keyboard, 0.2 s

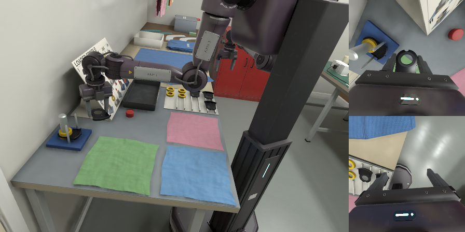R 376 458 1311, 0 100 0, 91 0 42, 110. L -251 503 740, 0 100 0, 83 0 56, 57. Base. Camera 606, 7 55 84, 99 -12 0

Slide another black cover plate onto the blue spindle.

L> a11 r6 s13 q8 x10
